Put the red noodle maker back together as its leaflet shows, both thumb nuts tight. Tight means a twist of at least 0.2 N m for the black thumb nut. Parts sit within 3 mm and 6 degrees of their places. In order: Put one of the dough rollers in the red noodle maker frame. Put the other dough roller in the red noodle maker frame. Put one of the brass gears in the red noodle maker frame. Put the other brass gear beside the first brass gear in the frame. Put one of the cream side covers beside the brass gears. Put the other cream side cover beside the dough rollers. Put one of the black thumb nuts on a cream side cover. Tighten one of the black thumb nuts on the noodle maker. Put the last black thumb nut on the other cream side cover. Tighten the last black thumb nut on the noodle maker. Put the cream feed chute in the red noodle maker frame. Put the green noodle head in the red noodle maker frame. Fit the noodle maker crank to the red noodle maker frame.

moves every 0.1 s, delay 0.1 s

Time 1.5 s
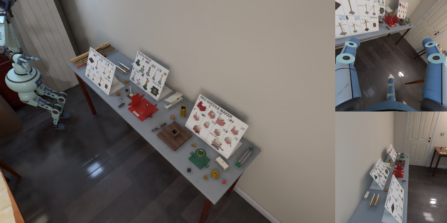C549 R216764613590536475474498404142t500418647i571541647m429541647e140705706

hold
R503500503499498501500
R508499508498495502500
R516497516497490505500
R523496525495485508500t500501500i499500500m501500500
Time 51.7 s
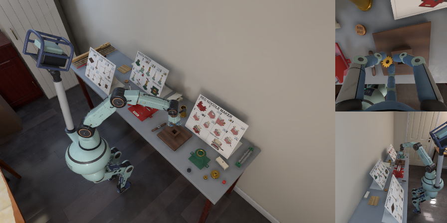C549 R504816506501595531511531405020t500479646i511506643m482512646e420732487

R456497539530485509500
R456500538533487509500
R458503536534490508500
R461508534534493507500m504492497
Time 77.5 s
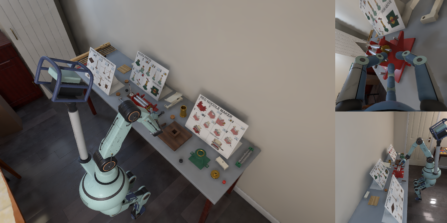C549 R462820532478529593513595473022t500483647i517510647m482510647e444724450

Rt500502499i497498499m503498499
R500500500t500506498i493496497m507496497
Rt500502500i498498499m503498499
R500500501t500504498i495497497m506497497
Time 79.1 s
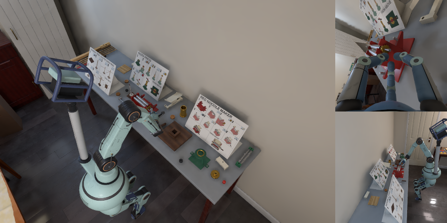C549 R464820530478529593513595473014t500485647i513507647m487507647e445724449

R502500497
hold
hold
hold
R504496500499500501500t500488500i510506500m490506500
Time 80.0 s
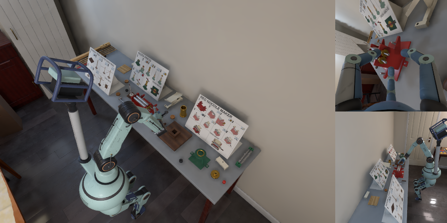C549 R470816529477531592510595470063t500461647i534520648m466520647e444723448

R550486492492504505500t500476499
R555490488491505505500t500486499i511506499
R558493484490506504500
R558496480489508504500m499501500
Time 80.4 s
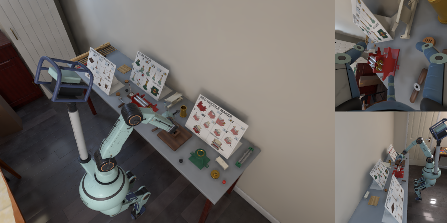C549 R493810525480541589500591459121t500432647i559534647m441534646e448723444

R559497476489510504500
R556498473489510503500
R555499471489511502500
R554500468490512502500
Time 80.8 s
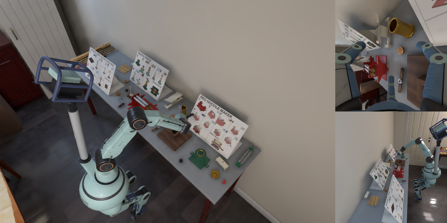C549 R519810514489554583488583445123t500430647i560534647m440535646e455727440

R551500467490513502500
R551501464490514501500
R548501463491513501500
R546500461491514501500
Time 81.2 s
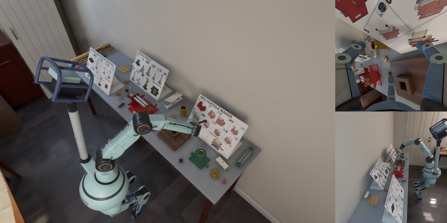C549 R545810496504567574473572436123t500430647i560534647m440535646e464733434

R545500459491515500500
R544500457492515499500
R541501457493515499500
R539501456493515499500
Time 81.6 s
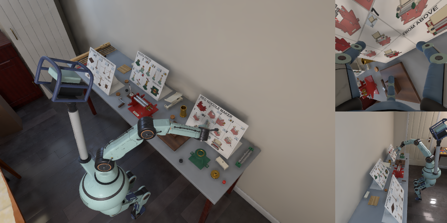C549 R562811479517575564460565435123t500430647i560534647m440535646e468737430

R536501457493515499500
R534502456494515499500
R531504457495514498500
R529505457495514498500
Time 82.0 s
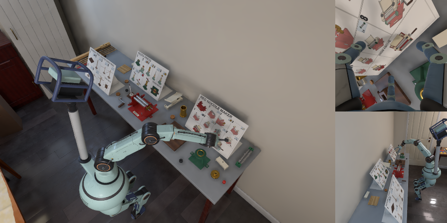C549 R580812457532580550445559441123t500430647i560534647m440535646e475744423

R527508458495514498500
R525513461496513497500
R521517464497511497500
R515519472497508498500
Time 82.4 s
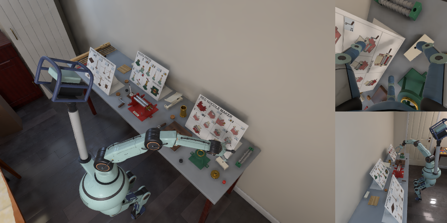C549 R590816441542582540437557448123t500430647i560534647m440535646e478748419

R511519480498506499500
R506515490499504499500
R502510496
R500504499
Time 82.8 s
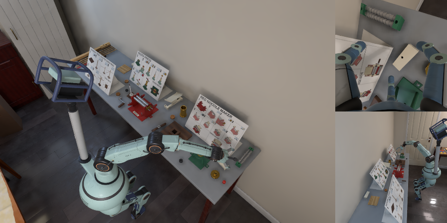C549 R595823433546582534434557452123t500430647i560534647m440535646e481753416

hold
hold
R500503501
R501507502500501500500
R502511502
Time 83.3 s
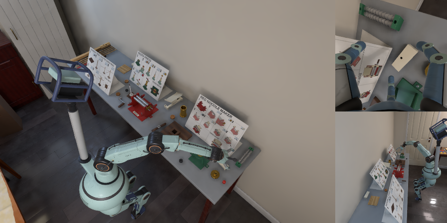C549 R595824433546582534434557452123t500430647i560534647m440535646e481753416

R503515503500501500500
R503518504
R503519504499501499500
R503515503
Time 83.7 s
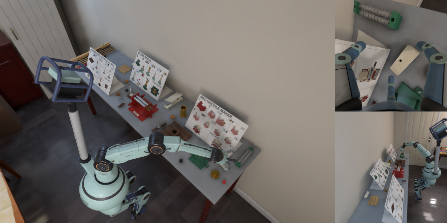C549 R596831434546582534433557453123t500430647i560534647m440535646e483756417

R503512503
R502507501
R501504500
hold
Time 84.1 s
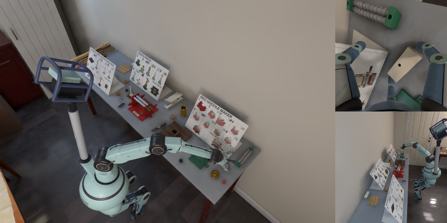C549 R597836435547582533433557453123t500430647i560534647m440535646e484759417

hold
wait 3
R500498501t500513500i490494500m511493500
R500497502
Ri490494500m511494500
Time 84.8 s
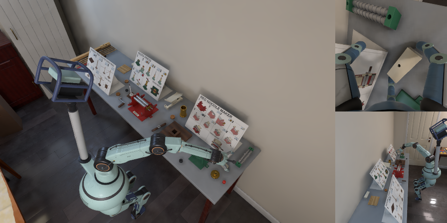C549 R597836435547582533433557453119t500433647i558534647m442534646e484759417

Rt500505500i501500500m501500500
Rm500501500
Rt500503500i501502500
Rt500506500
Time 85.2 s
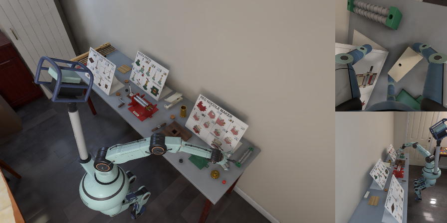C549 R597836436547582533433558453103t500444647i554530647m448530646e484759418

Rt500508500
hold
Rt500505500
hold
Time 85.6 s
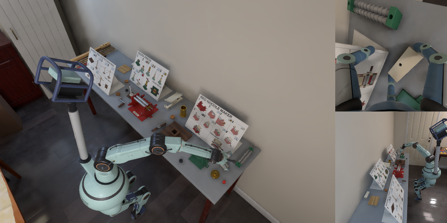C549 R597836436547582533433558453099t500452647i555531647m448530646e484759418

Rt500503500
Rt500500499i498499500m502499500
Rt500503499i493497500m507496500
Rt500506498i488493500m513493500
R500499500t500510498i484491500m517491500
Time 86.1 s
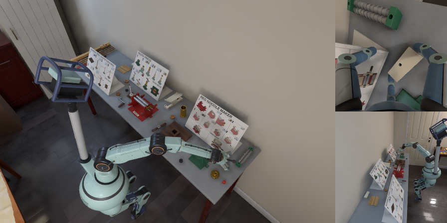C549 R597836436547582533433557453094t500456646i553530647m449529646e484759418

R500496500t500508499m516492500
R500491500
R499483501
R498474502500499499500
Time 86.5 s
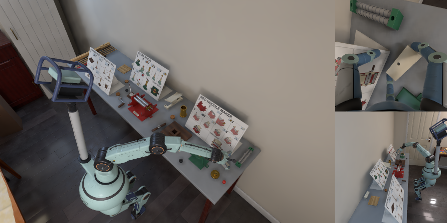C549 R597833436547582533433558453084t500464645i553525647m450523647e483758418

R494465504499497498500
R489458508498495498500
R481457514497493498500
R475460520497492498500
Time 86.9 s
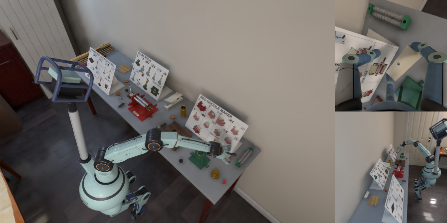C549 R593817439548581534438559448083t500465645i553525647m450523647e479750419

R469466525497490500500
R463472529497488501500
R460480530497488502500
R457485533497487503500
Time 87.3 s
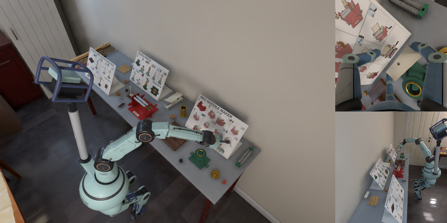C549 R576802452542582538449556435083t500465645i553525647m450523647e464732425

R454489536497486504500
R452492537497486504500
R450495539497485504500
R451498539498484504500
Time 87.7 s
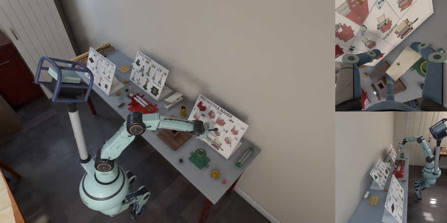C549 R558798466532585541459551424083t500465645i553525647m450523647e455724429

R451500538498484504500
R450501539498483504500
R451502538498483504500
R450503539499482504500
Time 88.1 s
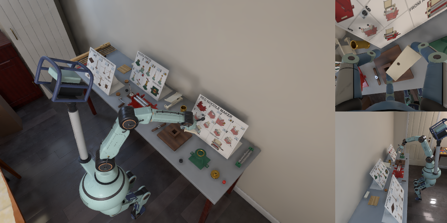C549 R535798483518588544477547415083t500465645i553525647m450523647e445718433

R452504538499483504500
R451504539499482504500
R450504540500481503500
R450504540500481503500
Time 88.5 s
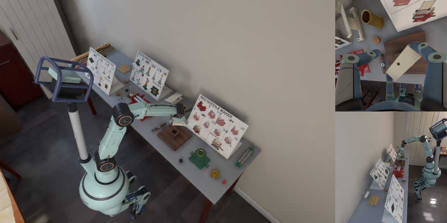C549 R513799500502589545498545411083t500465645i553525647m450523647e438715437

R451504539500481503500
R450504539501481503500
R450504539501481502500
R452503538501481502500
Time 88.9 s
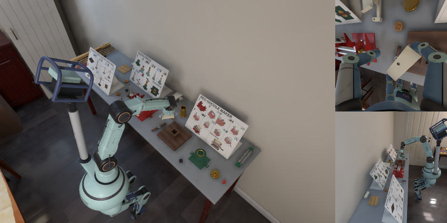C549 R488801519485589543525546415083t500465645i553525647m450523647e433715442

R452502538502482502500
R455501536502483501500
R458499533502484501500
R462499530503486501500
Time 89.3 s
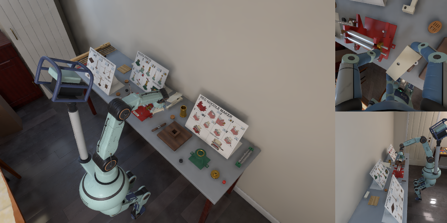C549 R470802533474588539544547424083t500465645i553525647m450523647e431716447

R466498527503487501500
R471497523502489500500
R477497518502492500500
R483498513502494500500
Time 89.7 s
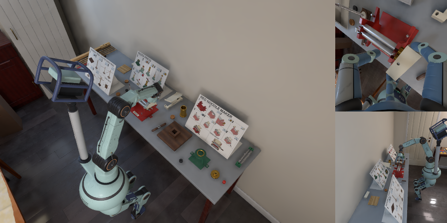C549 R455801544467587537557549434083t500465645i553525647m450523647e429717452

R489498508
R493499505501498501500
R497499503
hold
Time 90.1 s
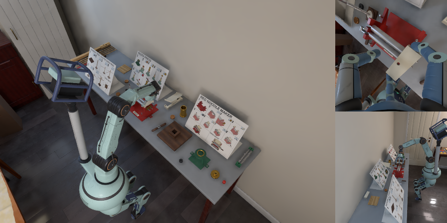C549 R450800547465586536560551438083t500465645i553525647m450523647e429718454

hold
hold
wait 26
R500500500500500499500
R499501500499499499500
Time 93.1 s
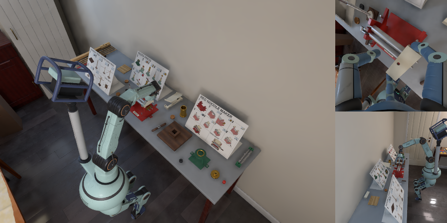C549 R450800547465586537560551438083t500465645i553525647m450523647e429718454

R498502500499499498500
R498502500499499498500
R499503500499498498500
R499505500499499498500
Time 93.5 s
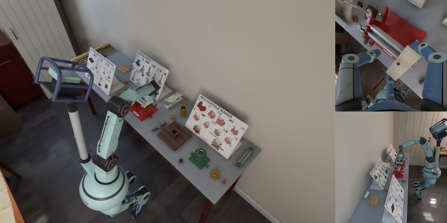C549 R450801547466587535562548439083t500465645i553525647m450523647e428718455

R499506501
R499507500
R500509500499499500500
R501511500
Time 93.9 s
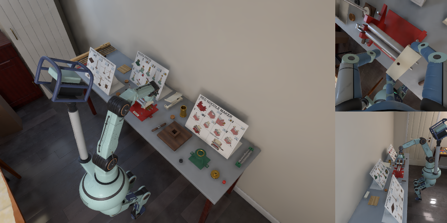C549 R449804547467588534563547439083t500465645i553525647m450523647e428718455

R501511500500500500500
R500510500
R500508500
R500508500
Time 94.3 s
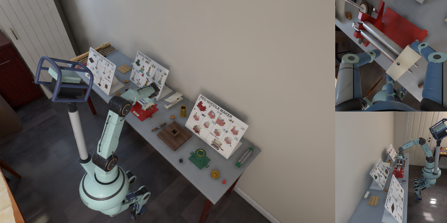C549 R450809547467588533564547439083t500465645i553525647m450523647e430720457

R500506500
R500503499
hold
R500500500
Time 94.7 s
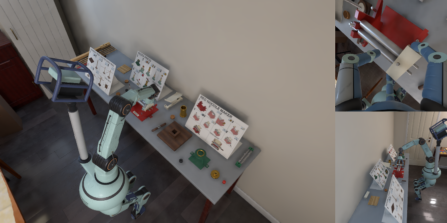C549 R450811547467588533564547439083t500465645i553525647m450523647e430720458

hold
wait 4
Rt500499500i486495500m514496499
Rt500491502i491499501m507500501
Rt500477503i500504501m497506501
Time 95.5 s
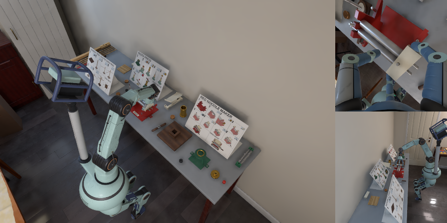C549 R450811547467588533564547439083t500465645i553525647m450523647e430720458

Rt500473501i506507500m490509500
Rt500477499i507508499m490510499
Rt500487499i506508499m493509499
Ri502504500m498504500
